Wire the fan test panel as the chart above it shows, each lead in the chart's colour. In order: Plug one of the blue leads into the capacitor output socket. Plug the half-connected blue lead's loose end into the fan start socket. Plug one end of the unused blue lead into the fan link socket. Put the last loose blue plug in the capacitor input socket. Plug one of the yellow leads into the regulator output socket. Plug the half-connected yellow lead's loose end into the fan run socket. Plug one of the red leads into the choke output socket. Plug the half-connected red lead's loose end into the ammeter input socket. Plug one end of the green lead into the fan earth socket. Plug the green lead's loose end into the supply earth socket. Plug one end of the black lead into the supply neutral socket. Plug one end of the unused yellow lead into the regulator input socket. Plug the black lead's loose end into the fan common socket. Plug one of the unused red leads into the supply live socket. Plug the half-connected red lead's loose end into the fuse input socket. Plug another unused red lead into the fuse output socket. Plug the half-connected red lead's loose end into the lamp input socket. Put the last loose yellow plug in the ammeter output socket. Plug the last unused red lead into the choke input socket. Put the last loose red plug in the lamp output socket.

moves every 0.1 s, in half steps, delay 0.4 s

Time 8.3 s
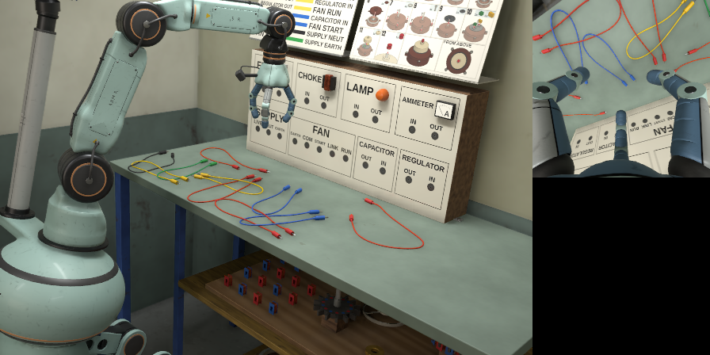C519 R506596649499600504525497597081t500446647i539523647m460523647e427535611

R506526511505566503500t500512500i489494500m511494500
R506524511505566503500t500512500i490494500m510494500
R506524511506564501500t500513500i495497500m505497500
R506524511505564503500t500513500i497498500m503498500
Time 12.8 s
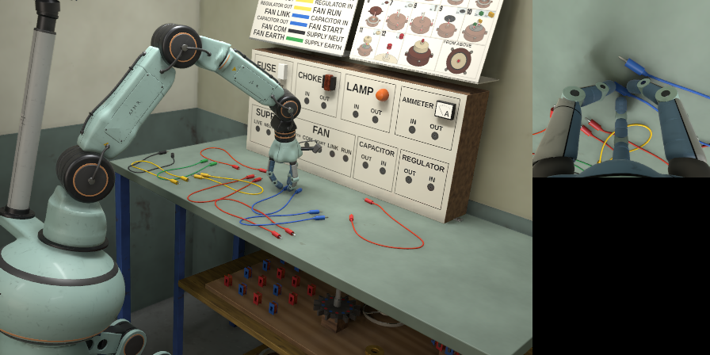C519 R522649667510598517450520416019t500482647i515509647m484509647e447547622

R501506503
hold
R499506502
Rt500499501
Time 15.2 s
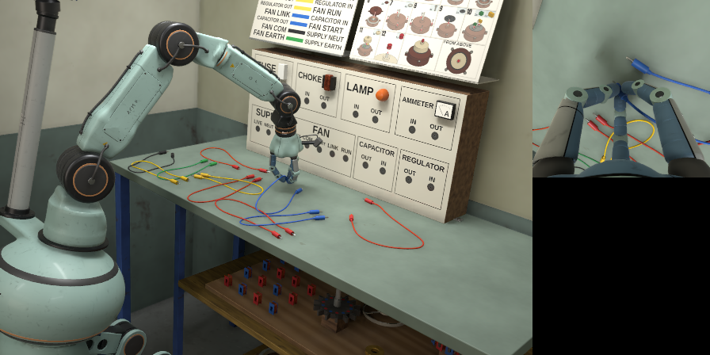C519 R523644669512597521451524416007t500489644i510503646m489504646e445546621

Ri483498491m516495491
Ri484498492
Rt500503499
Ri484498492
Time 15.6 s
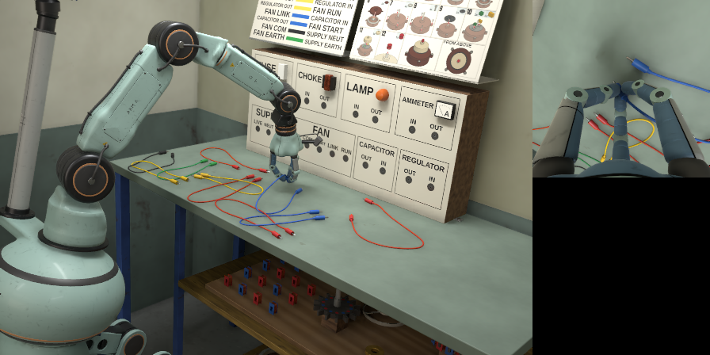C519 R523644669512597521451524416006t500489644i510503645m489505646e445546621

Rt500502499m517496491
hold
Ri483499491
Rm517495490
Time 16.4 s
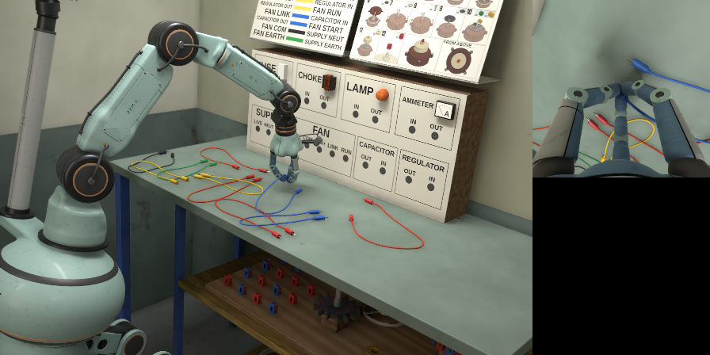C519 R523644669512597521451524416006t500490643i510504645m489506646e445546621

R499430497516508490500m519495489
R497398496525512485500
R495378496529514480500
R495368497533514476500t499500500
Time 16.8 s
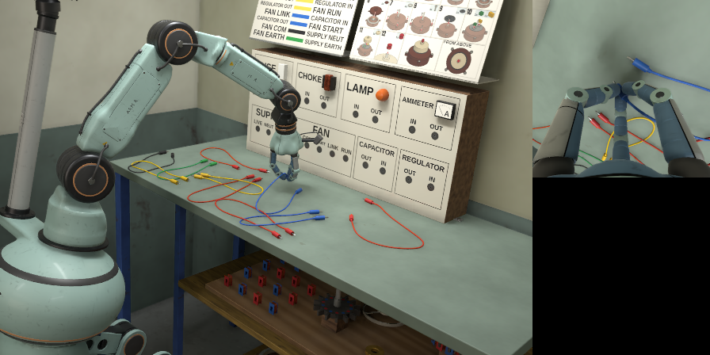C519 R523642669513597522450526417006t500490644i510504645m489505646e444545621

R496362498536510475500
R497360496536506475500m520496489
R500362496531504477500
R500362496522502482500
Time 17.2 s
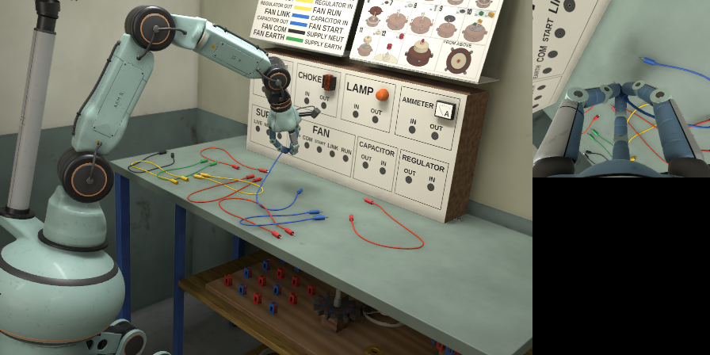C519 R523619669527588538448547429006t500490644i510504645m489506646e432537614

R500360496514500489500t500499501
R502360492507502494500
R506360483503504499500
R509360476500504500500
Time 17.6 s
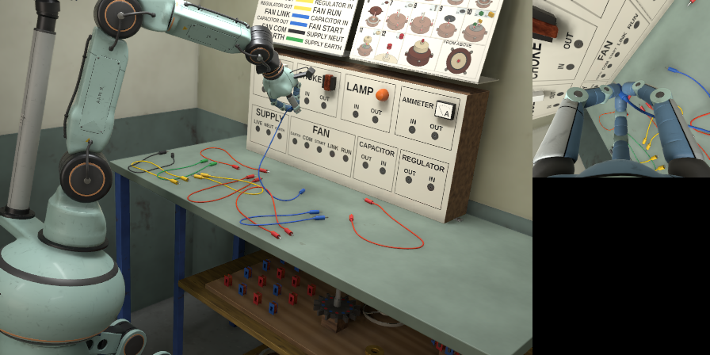C519 R523588668544570555455571445006t500489644i510504646m489506646e415531606

R515372463500508500500
R521384450500512500500
R525418437504514497500
R529452423504516495500
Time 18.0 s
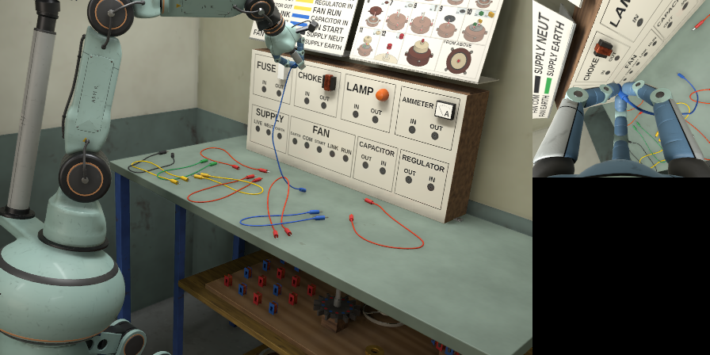C519 R524557666548566558457575450007t500488645i510504646m489506646e411530605

R533478410505520494500
R539494399509522491500
R543502390507524490500
R544502388506524492500
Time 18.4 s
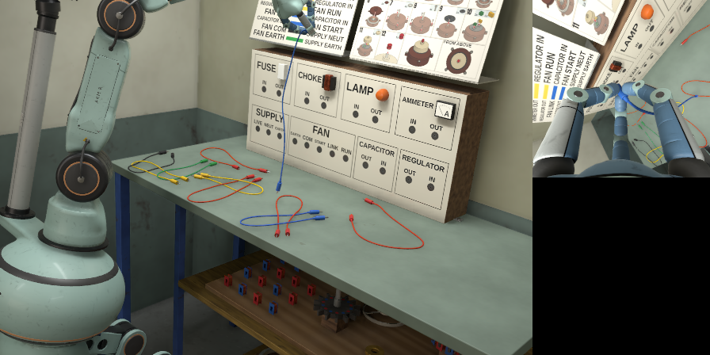C519 R529535653553565554453576455007t500488645i510504646m489506646e418531606

R545502384504526491500
R545502384505526489500
R544502383504524491500
R544502383503524495500
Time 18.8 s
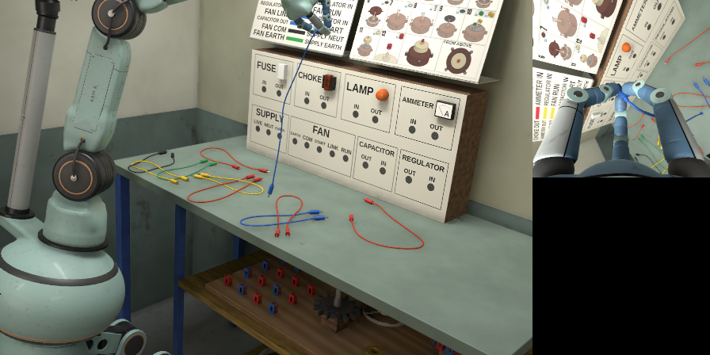C519 R538533631565559548452581466007t500488645i510504646m489506646e417531605

R543502390499524497500
R541500398498522499500
R536500409500518500500
R532500418500516500500
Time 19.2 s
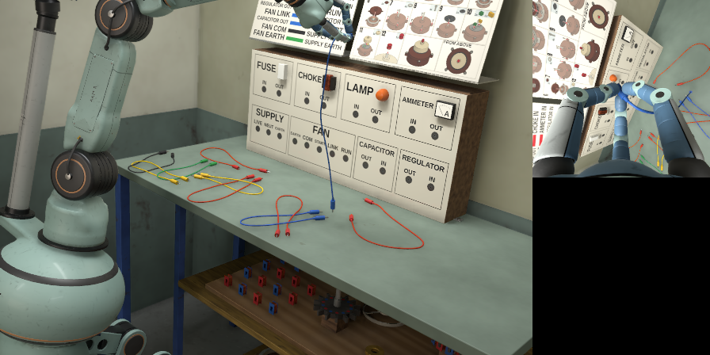C519 R547533605576553537452585478007t500488645i510504646m489506646e420531603

R526500435498514499500m520496488
R519500454498510499500
R511506472501506498500
R506514487
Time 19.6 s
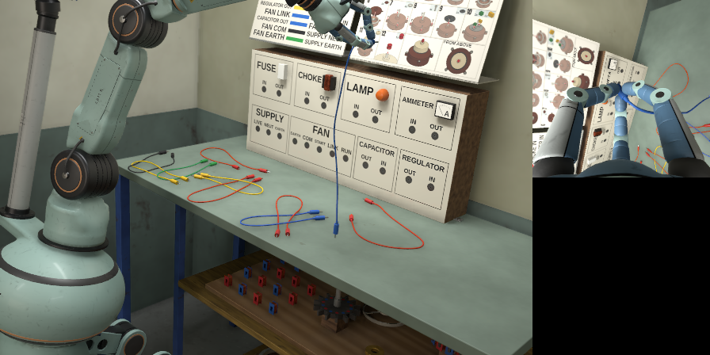C519 R556533583581553526449585486007t500488645i510504646m489506646e429533597

R502536505500500500500m520496489
R500564520500498500500
R497586534500494500500
R494600546502492501500
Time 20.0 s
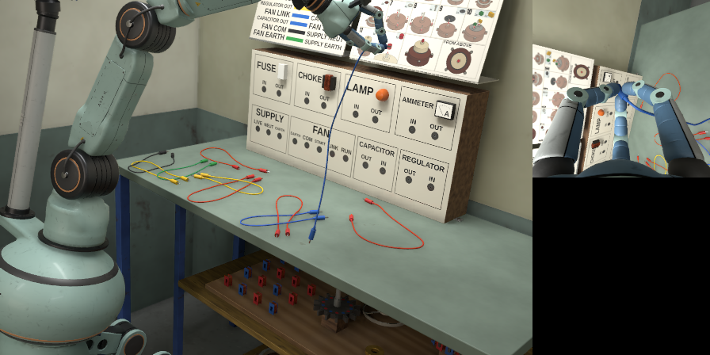C519 R560534574583552521449585489007t500488645i510504646m489506646e434535593

R495604557502490501500
R496602569502486501500
R498602579503484504500
R500602586503484504500
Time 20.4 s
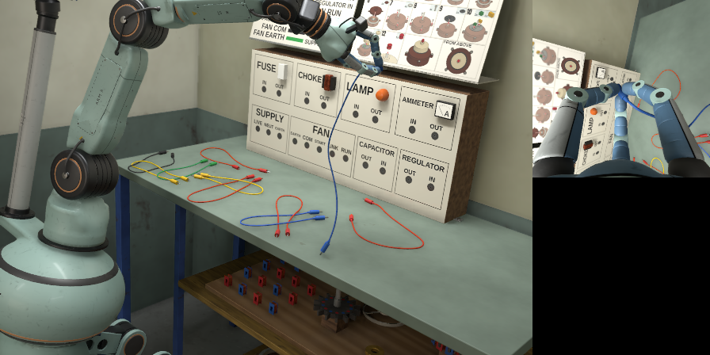C519 R559549579582552523450585487007t500488645i510504645m489506646e430533597

R502602589504484502500
R503602592504484502500
R506600596501482503500
R508602596501482503500
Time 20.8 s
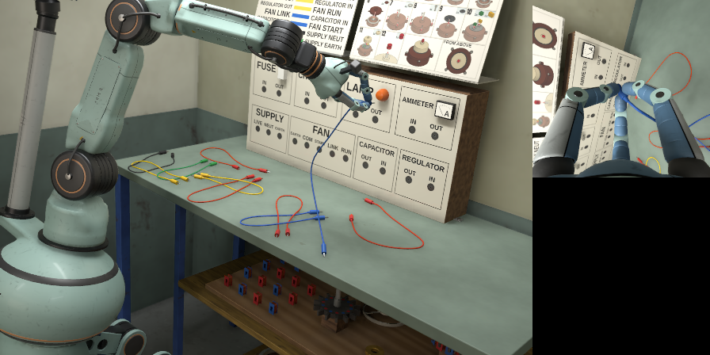C519 R559571595579552532450585484007t500488645i510504646m489506646e426532601

R511602595502482501500
R512602596502484501500
R514602597502484501500
R516600598502484501500
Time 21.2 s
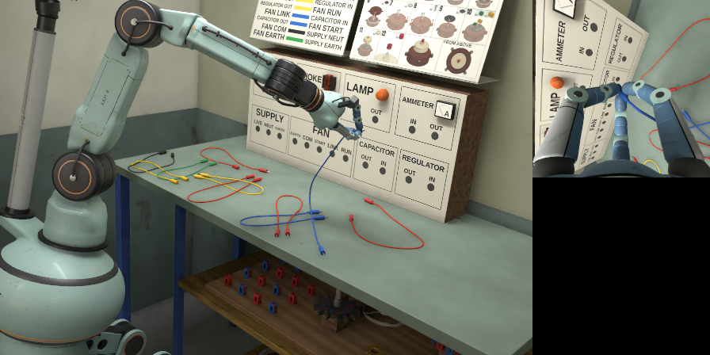C519 R559594616574553543451585479007t500488645i510504645m489506646e430534602

R521588596500484500500
R525572593500486500500
R530548582503488499500
R534526573503490499500t499500500
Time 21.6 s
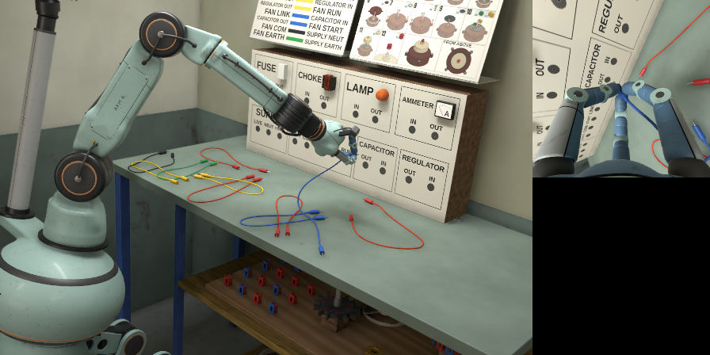C519 R562616637567553552454585474007t500488645i510504645m489506646e442540605

R530508549500494500500t499500500
R520500527t499500500
R511496510t499500500
R504498502t499500500i482498491
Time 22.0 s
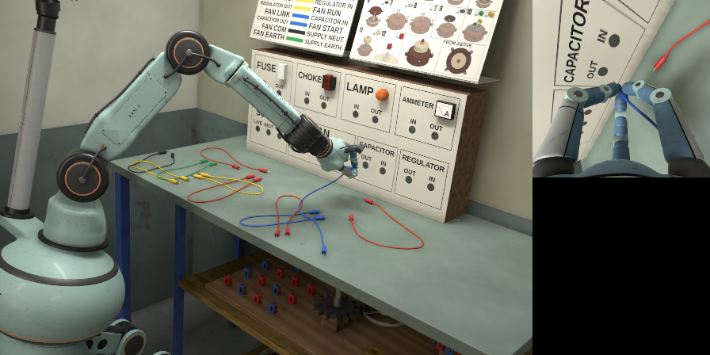C519 R568630657562553558456585470007t500488645i510504645m489506646e455549611

Rt499500500
Rt499500500
Rt499500500
Rt499500500
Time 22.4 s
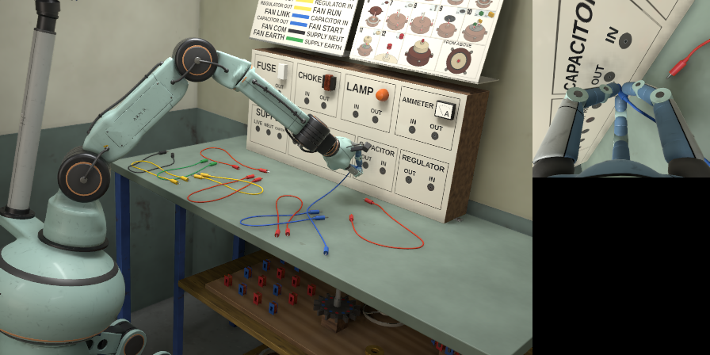C519 R571631662561553559457585469007t500488645i510504645m489506646e459554613

Rt499500500
R505500504t499500500
R513500510500502500500t499500500
R514500513t499500500
R509502509499502502500t499500500
R504502506t499500500
R501504507t499500500
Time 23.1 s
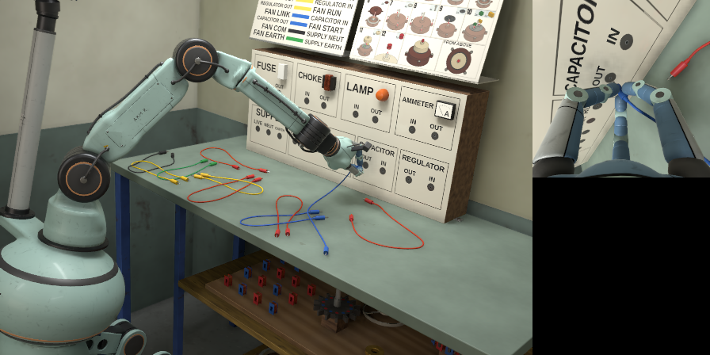C519 R572631663561553559457585469007t500488645i510504646m489506646e459554613

R503504508t499500500
R506500507t499500500
R506498505t499500500
R508500506t499500500m520496489
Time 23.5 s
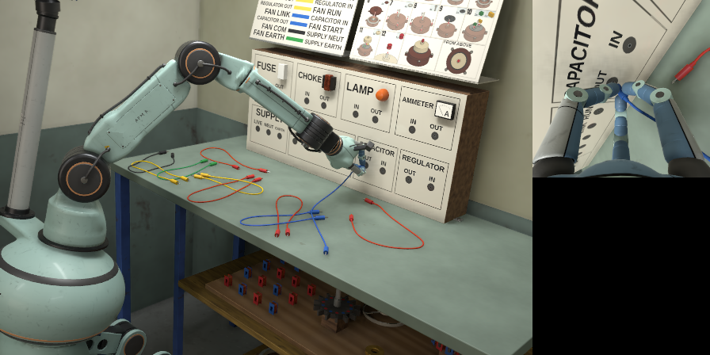C519 R574631665561554558456584469007t500488645i510504646m489506646e460555614

Rt499500500
Rt499500500
Rt499500500
Rt499500500
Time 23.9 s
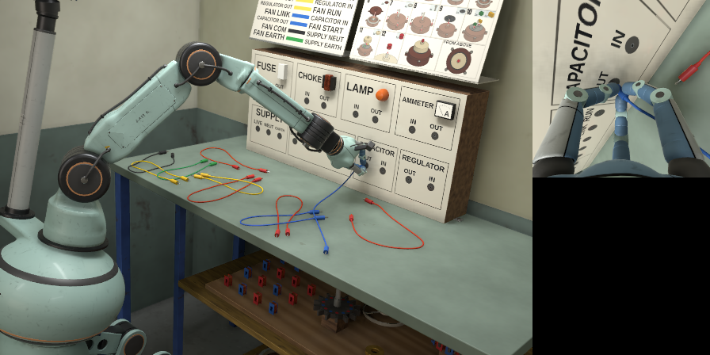C519 R575631666561554558456584469007t500488645i510504646m489506646e461556615

R504500502t499501500i480497489m524493485
R506500505t499508495i472493481m531489477
R511500510t499512494i469490477m534486473
R514500513t499511494i468491476
R515500516t499509496i469492478m530488477
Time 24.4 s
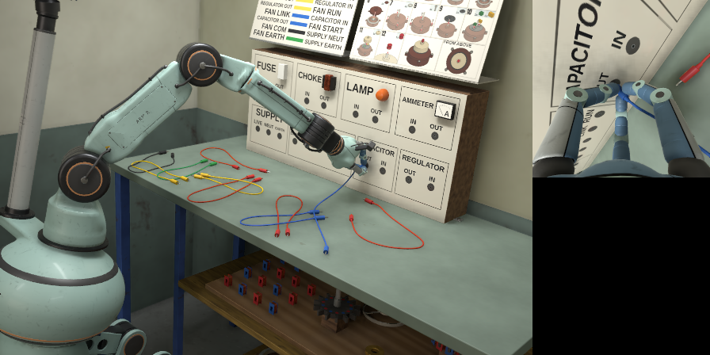C519 R575631667561554558456584469008t500488645i510504646m489506646e461557615

R515502516t499507496m530486477
Rt500513492i473486479m526481480
R509504509t500512492
R504504502
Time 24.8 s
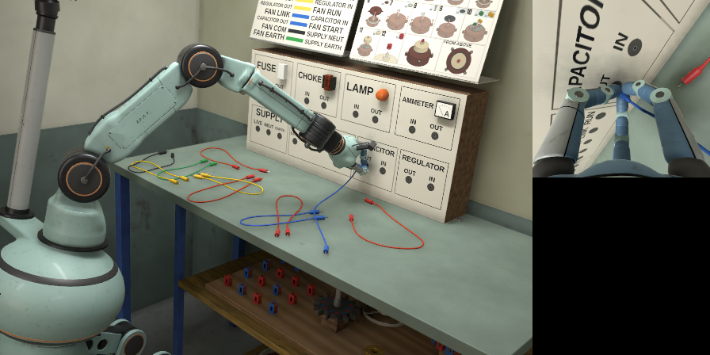C519 R576631667561554558455584469005t500492643i510504645m491508645e462557615

R501506498i474494483m525478479
R499504497i473496483m524478479
Ri473493481
R501504498
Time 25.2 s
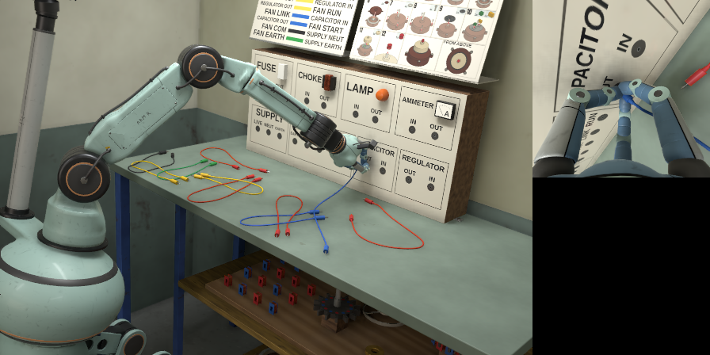C519 R577631668561554558455584469003t500495641i509498643m492512645e462558616

hold
hold
R507504503
R512502508t500512492i472493480m525479478
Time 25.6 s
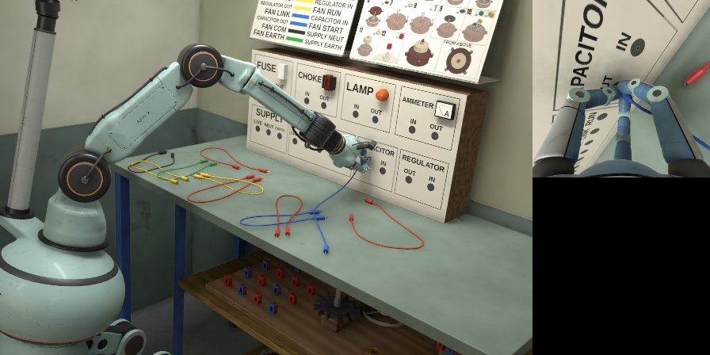C519 R576631668561553558456584469003t500494641i510496643m493510645e462557616

R516504512
R519504516
R518504513m525478478
Rt500510495
R509506504
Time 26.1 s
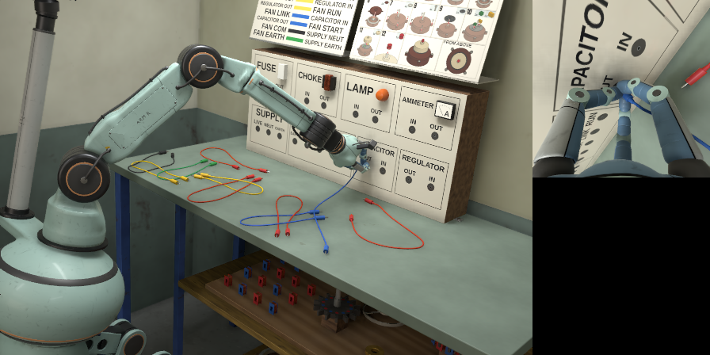C519 R576631668561554558456584469003t500495640i510496643m493511645e462558616

R505506498
R504506497
R502506496
Rm524479478
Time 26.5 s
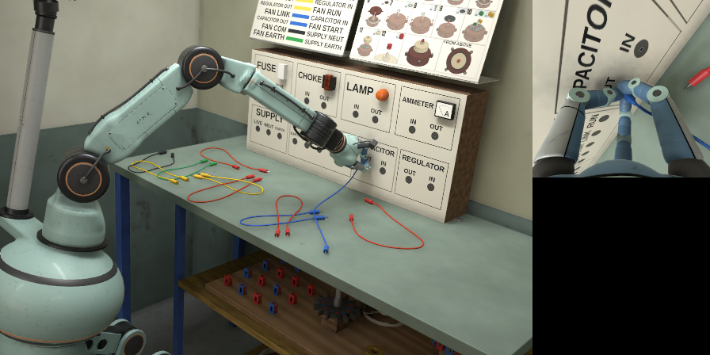C519 R577631669561554558455584469002t500496639i510497643m494511645e463558616

Rt500511493
hold
hold
R502500501500500500500
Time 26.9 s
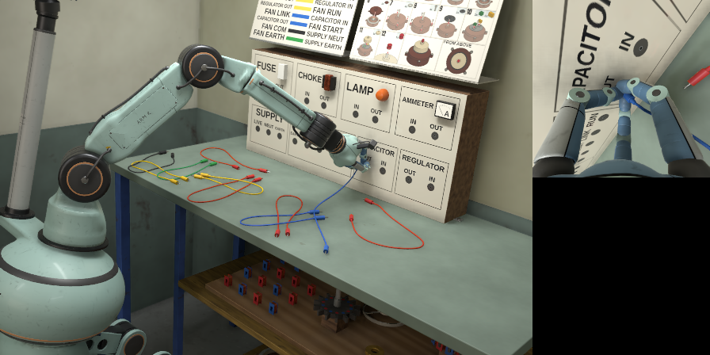C519 R577631669561553558456584470003t500495640i510495643m494510645e462558616

hold
hold
R501502498
R500500500
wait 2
Rt500510493i472495480
Rt500507495i481495487m518485486
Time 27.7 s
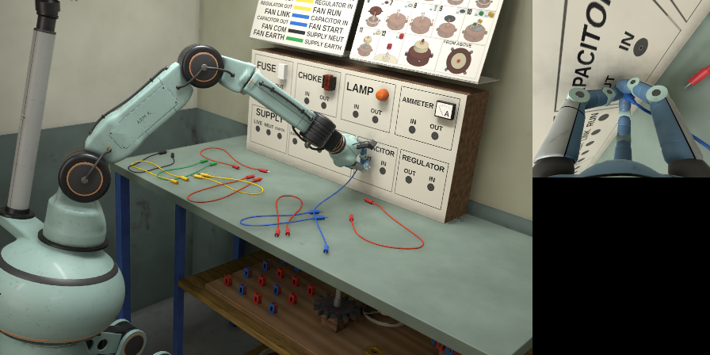C519 R576631669562553558456584470003t500495640i510495643m494510645e462558616

R504504497t500501499i495500498m506495497
R504504495t500498500i503502501m499501500
R504504495t500497500i504503501m497501500
Rt500499500i504503501
Rm500500499
hold
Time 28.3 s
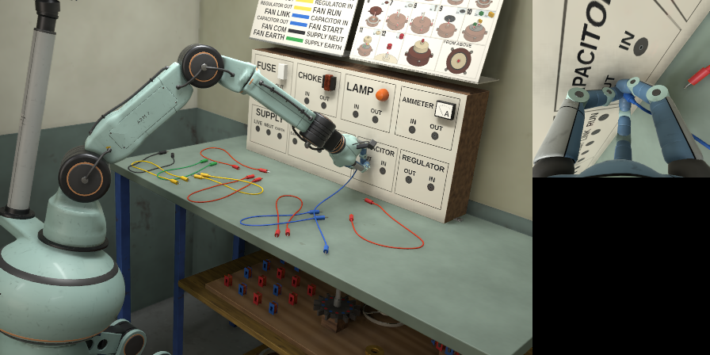C519 R576631669561553558456584470004t500494640i511495643m494510645e462558616

Rt500502500
R501502498t500503500i499500500
R499502497m502500499
R499502497t500503499i499499499
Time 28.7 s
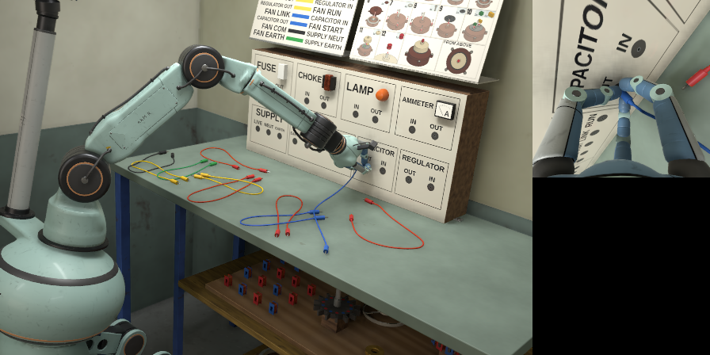C519 R577631668561553558456584470009t500492640i515498645m490512645e462558616

Rm503500499
Rt500504498i499499499
hold
Rt500505498m503499499
R499504497501500498500
R494506493509498491500
R491508487517498482500
R490508484522500477500t500505497m503498498
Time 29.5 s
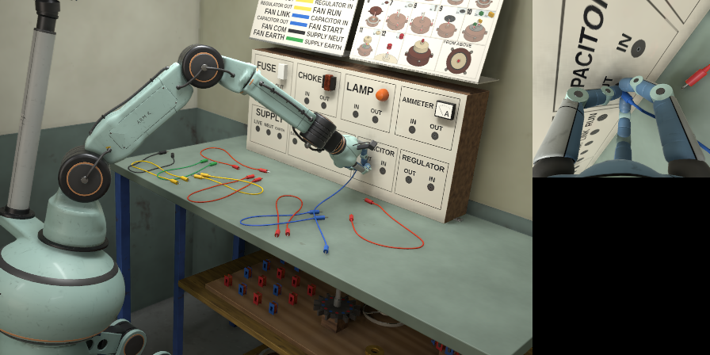C519 R577631668561553558456584470009t500493641i514497644m491513645e462558616

R491508482524500476500t500506496
R491508482524500476500
R491508481523500475500
R491508482523498475500
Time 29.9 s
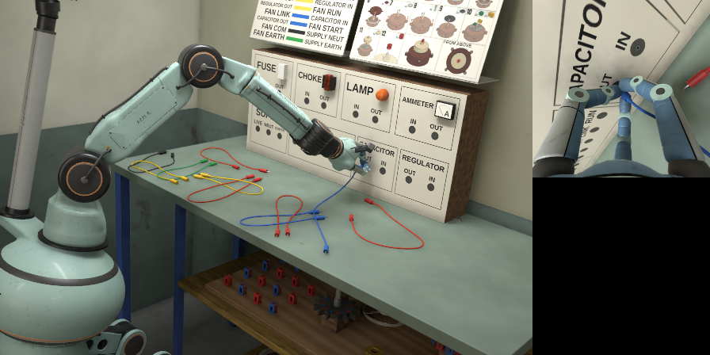C519 R576631667564545562462589475008t500493642i514497644m491512645e462557615

R492506485522498477500
R495504491513500486500
Rt500498501i502504501m498499500
Rt500493504i503505502m495498501
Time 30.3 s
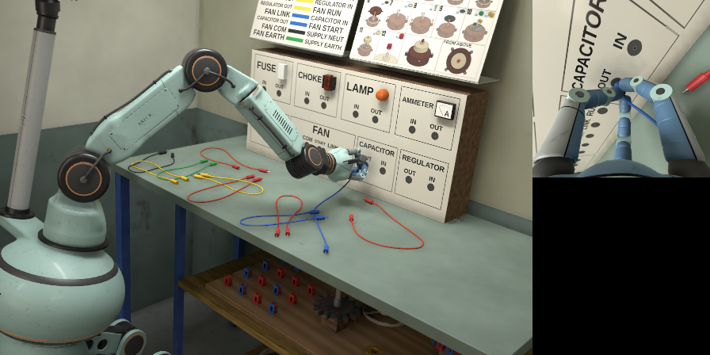C519 R573632664570522568479597491006t500496640i514497644m492512644e465560614

Rt500493506i495507502m498494502
Rt500494506i495506502m498496502
Rt500498503i495503501m501497501
Rt500502501i495499500m503497500
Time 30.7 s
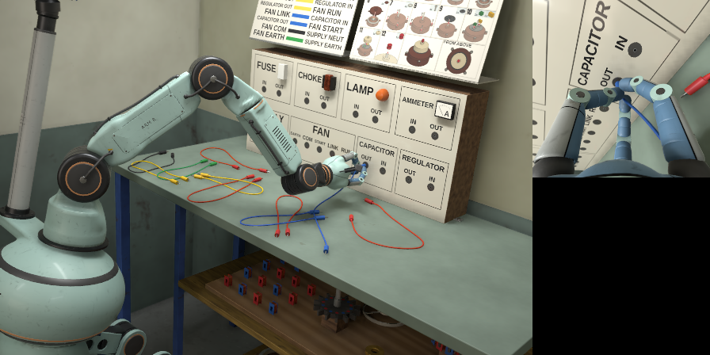C519 R573632662571507570489599500006t500496640i514498644m492511644e469564613

Rt500504500i495498500m503497500
Rt500504500i495498500m499500500
Rt500505500i495498500
Rt500505500i495497500
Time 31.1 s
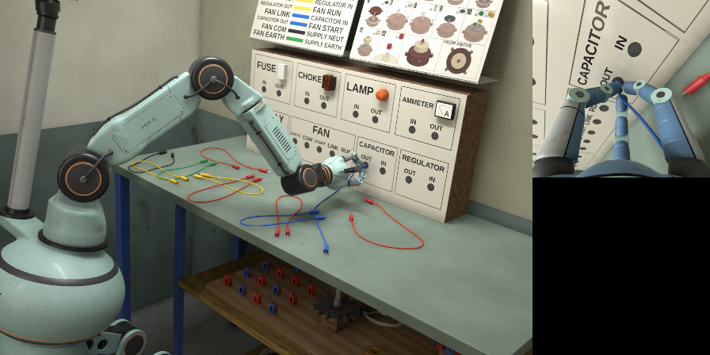C519 R572632662571507570489599500009t500488646i511506647m489507646e469564613

Rt500506499i495496499
Rt500502499i497497498m502498499
Rt500507496i491494494m508495496
hold
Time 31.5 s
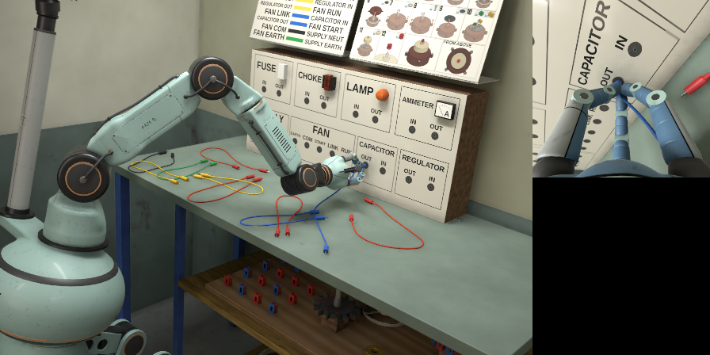C519 R572632662571507570489599501002t500492647i506504647m490506646e469564613

hold
hold
hold
R502500501
hold
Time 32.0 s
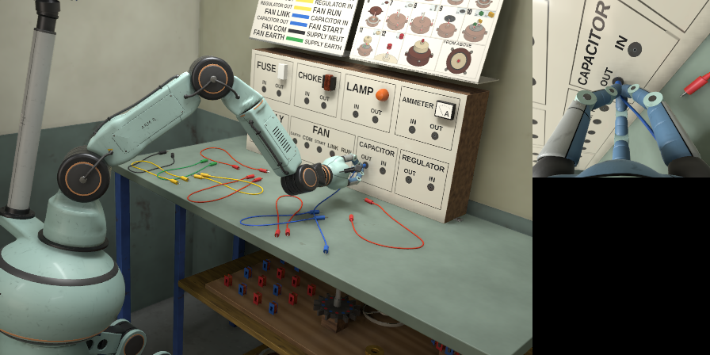C519 R572632662571507570489599501000t500494647i503503647m490506646e469564613

hold
Ri493494495
Rt500502498i497497497m504497498
Rt500495499i505501498m499500499
Rt500491500i510504500m496502501
R499500502t500491500i510505500m496502501
hold
R500500500t500498500i503502500
hold
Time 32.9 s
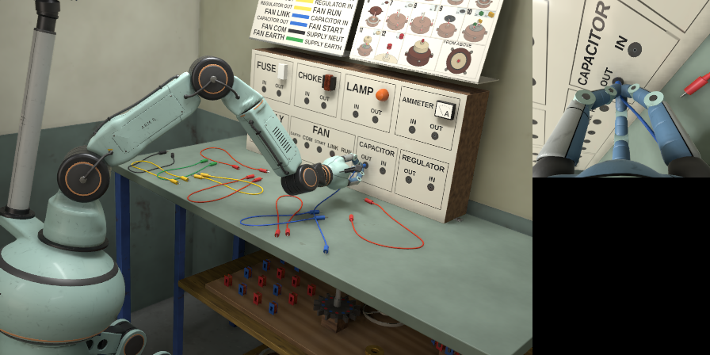C519 R573632662571507570489599500001t500492646i505503647m490506646e469564613

hold
R499500502
R496500505
R496500505
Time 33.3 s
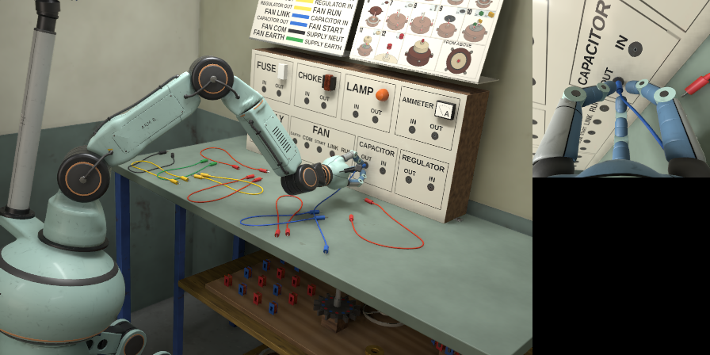C519 R573632662571507570489599501016t500484646i514508646m486508647e469564613

R496500505
hold
hold
Rt500501500i499500500m501499500
R501500498t500505500i496498500m505497500
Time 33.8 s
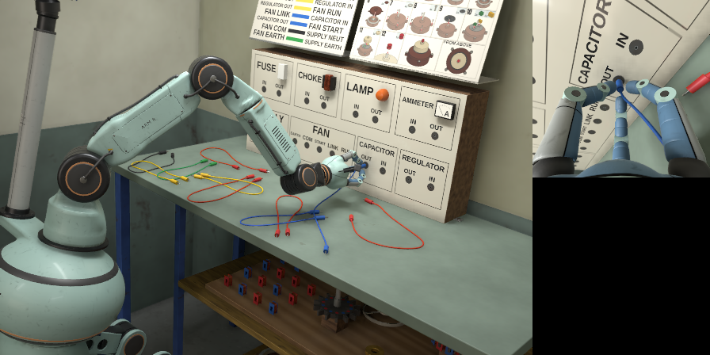C519 R572632663571507570489599500016t500484646i514508646m486508647e468563614

R502500496
Rt500505500i496498500m505497500
R502500501t500505500i496497500m505497500
Rt500505500i496498500m505497500
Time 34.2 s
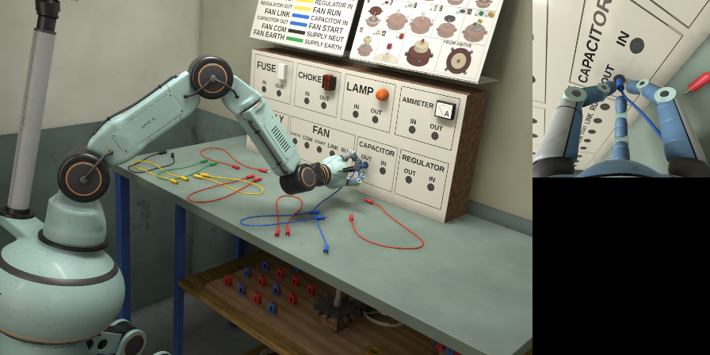C519 R572632663571507570489599500015t500485646i514508646m486508647e468563614

Rt500505500i496497500m501500499
Rt500499500i495497500m500500499
Ri495497499
Rt500503498i497498498m503498498
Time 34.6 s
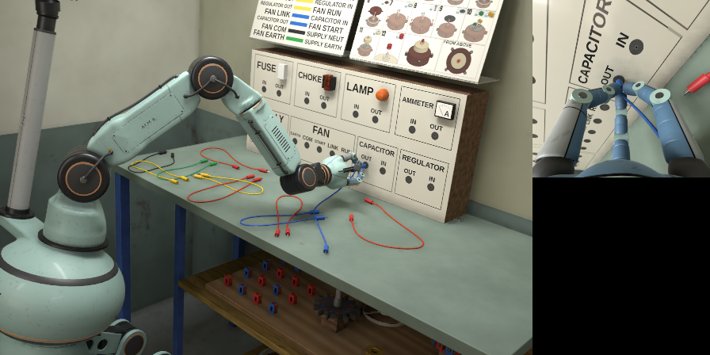C519 R572632663571507570489599500003t500491647i509505647m492505647e468563614

Rt500510496i492495494m510494495
Rt500515493i486492490m516491490
R505500504t500516491i482489487m520489487
R512502512t500511494i487491491m514491491
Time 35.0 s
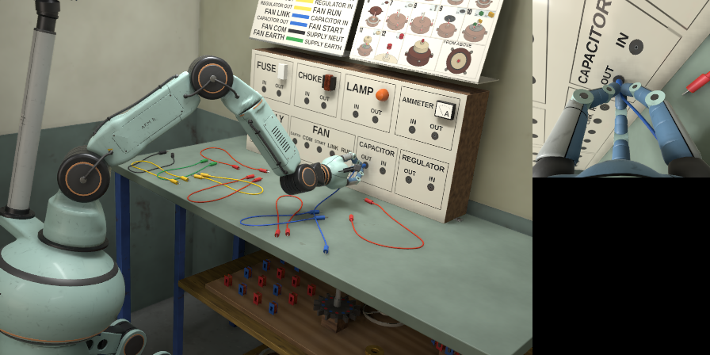C519 R572632663571507570489599501002t500490647i506504647m491505647e468563614

R517502519t500512494m514490491
R522502524t500513493i485490489m516489489
R522500524t500514492i483489488m517488488
Rt500514492i483488488m518487488
